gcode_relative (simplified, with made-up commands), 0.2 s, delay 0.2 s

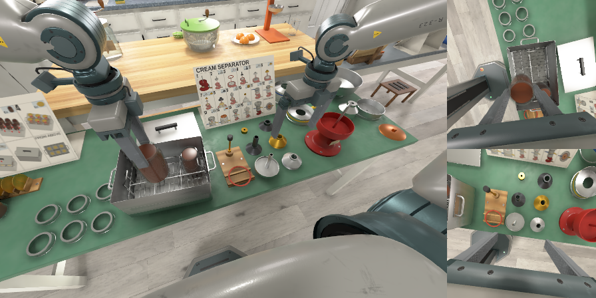R 421 -364 260, 0 0 -100, 0 -100 0, 128. L 438 88 308, 0 1 -100, 100 -9 0, 66. Base. Camera 127 -25 653, 58 -19 -79, -32 -95 0

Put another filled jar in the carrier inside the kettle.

T1 G91 G1 X0.0 Y-0.3 Z-0.1
T2 G91 G1 X-0.4 Y-22.9 Z-8.4 A0.0 B0.0 C0.0 S55.9
